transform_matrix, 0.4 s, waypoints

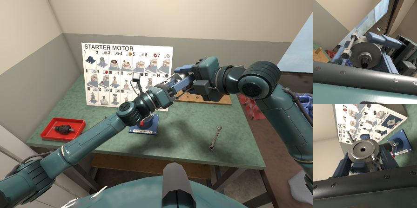R 494 -36 1118, 58 66 -48, -19 -46 -87, 62. L 501 -44 1121, 55 -78 29, -76 -33 56, 63. Base. Head 6 46. Camera 110 8 1398, 69 7 -72, 11 -99 0
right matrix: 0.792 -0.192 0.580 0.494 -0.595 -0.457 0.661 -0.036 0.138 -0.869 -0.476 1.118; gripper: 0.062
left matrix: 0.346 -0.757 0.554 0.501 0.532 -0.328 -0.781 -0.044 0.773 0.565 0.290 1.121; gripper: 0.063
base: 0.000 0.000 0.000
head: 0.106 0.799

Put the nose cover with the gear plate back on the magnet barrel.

right matrix: 0.790 -0.184 0.584 0.495 -0.595 -0.456 0.662 -0.036 0.145 -0.871 -0.470 1.118; gripper: 0.072
left matrix: 0.346 -0.758 0.554 0.501 0.532 -0.328 -0.781 -0.044 0.773 0.564 0.290 1.121; gripper: 0.053
head: 0.105 0.796
